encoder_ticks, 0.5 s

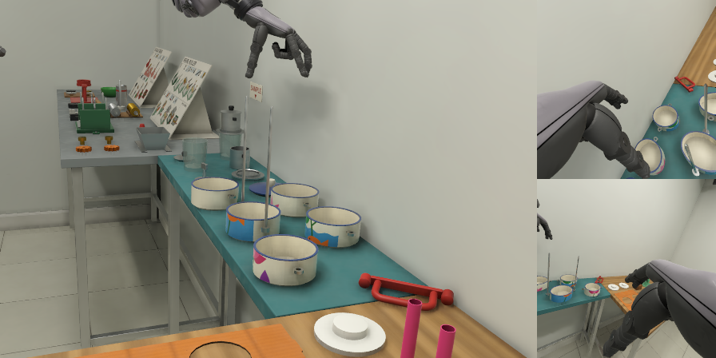R joints -7 8 111 62 -66 -36, 427 -124 329, 5 54 -84, 73 55 40, 96, tips 15 -12 123, 26 105 124, 5 106 125, -11 40 66, -27 38 60. L joints -27 19 119 -22 -69 75, 332 426 319, 15 3 -99, -54 -83 -11, 96, tips 15 12 123, 26 -105 124, 5 -106 125, -11 -40 66, -27 -38 60. Torso joints 789. Base. Camera 1380 -5 414, -89 36 -28, 36 93 5
1973,2141,3308,2755,1292,1639,96,15,-12,123,26,105,124,5,106,125,-11,40,66,-27,38,60,1743,2260,3398,1795,1260,2897,96,15,12,123,26,-105,124,5,-106,125,-11,-40,66,-27,-38,60,789,0,0,2048

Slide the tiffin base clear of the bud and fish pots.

1970,2143,3314,2745,1278,1651,96,15,-12,123,26,105,124,5,106,125,-11,40,66,-27,38,59,1743,2259,3398,1794,1261,2897,96,15,12,123,26,-105,124,5,-106,125,-11,-40,66,-27,-38,59,789,0,-1,2049
